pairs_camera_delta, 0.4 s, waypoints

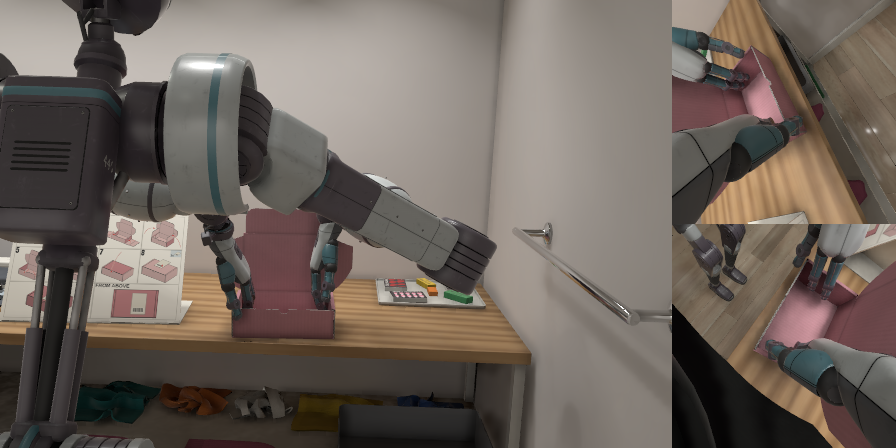R 41 150 1601, 67 73 16, -74 64 18, 25, tips 88 108 107, 43 150 142, 7 157 152. L -292 175 1548, -58 73 35, -80 -43 -41, 25, tips 89 -108 107, 43 -147 143, 6 -160 150. Base. Camera 1329, 3 -98 -17

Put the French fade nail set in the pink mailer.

R: position x=+6 y=-29 z=-36 rotation rx=+12.8 ry=-0.8 rz=+9.4 grip=+3 thumb thumb_x=+0 thumb_y=+0 thumb_z=+0 index index_x=+0 index_y=+1 index_z=+0 middle middle_x=+1 middle_y=+4 middle_z=-3 | L: position x=+2 y=-59 z=-10 rotation rx=-0.6 ry=-0.5 rz=-0.3 grip=+2 thumb thumb_x=+1 thumb_y=+0 thumb_z=+0 index index_x=-1 index_y=-4 index_z=-2 middle middle_x=+1 middle_y=-2 middle_z=-1 | base forward=+0 left=+0 turn_left=+0.0
